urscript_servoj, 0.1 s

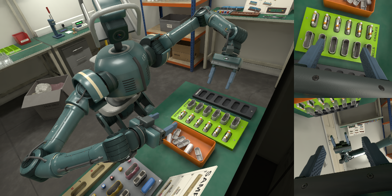R joints 56 68 -44 117 137 -59 -54, 391 -136 196, 1 94 -35, -100 1 -1, 70. L joints 131 57 -124 104 -38 64 -59, 440 178 179, 1 -61 -79, -100 0 -1, 70. Torso joints 265. Base. Camera 667 -430 643, -59 50 -63, 73 67 -15
servoj([0.9751, 1.1863, -0.7688, 2.0344, 2.3926, -1.0377, -0.9458]) # right
rq_move(92) # right
servoj([2.2908, 1.0017, -2.1693, 1.8120, -0.6663, 1.1198, -1.0248]) # left
rq_move(93) # left
set_torso([0.265])
set_base([0.000, 0.000, 0.0000])

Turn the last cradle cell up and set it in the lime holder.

halt
